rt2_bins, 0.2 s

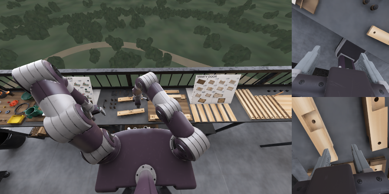R 451 57 71, 1 1 -100, 100 -3 1, 53. L 295 362 194, 0 -1 -100, 34 -94 1, 94. Base. Camera 12 0 901, 53 -2 -85, -3 -100 0

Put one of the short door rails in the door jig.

0 118 130 142 128 128 129 112 128 128 128 128 128 128 0 128 128 128
